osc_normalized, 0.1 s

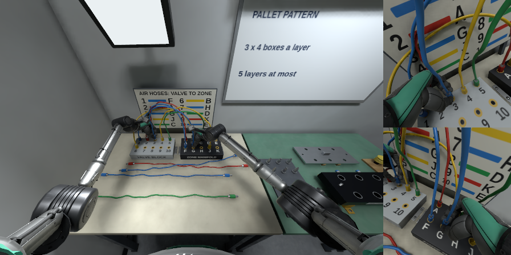R 575 -10 79, -3 36 -93, 100 7 -1, 8, tips 14 34 124, 24 55 125, 6 58 125, -10 43 56, -22 42 51. L 632 225 86, 0 -30 -95, -100 8 -2, 7, tips 15 -36 124, 24 -58 126, 6 -59 126, -10 -43 57, -22 -41 51. Base. Head 0 40. Camera 90 0 616, 76 0 -65, 0 -100 0

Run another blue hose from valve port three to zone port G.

[0.000, 0.000, -0.010, 0.000, 0.000, 0.000, 1.00, 0.000, 0.000, 0.000, 0.000, 0.000, 0.000, 0.000, 0.000, 0.000, 0.000, 0.000, 0.000, 0.000, 0.000, 0.000, -0.001, 0.001, -0.012, 0.000, 0.000, 0.000, 1.00, 0.000, 0.000, 0.000, 0.000, 0.000, 0.000, 0.000, 0.000, 0.000, 0.000, 0.000, 0.000, 0.000, 0.000, 0.000, 0.000, 0.000, 0.000, 0.000, 0.000]
